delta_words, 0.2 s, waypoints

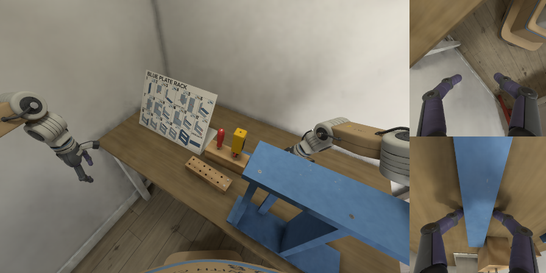R 321 658 403, -32 94 14, -41 0 -91, 56, tips 0 -35 146, 0 38 146. L -436 560 321, -1 100 -1, 42 0 -91, 61, tips 0 39 146, 0 -39 146. Base. Camera 675, 0 75 66, 100 0 0

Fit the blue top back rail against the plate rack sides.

R down 1 tipaway 0 close 19t500505500i500495500 L right 0 close 1t500501500i500501500 B500500500
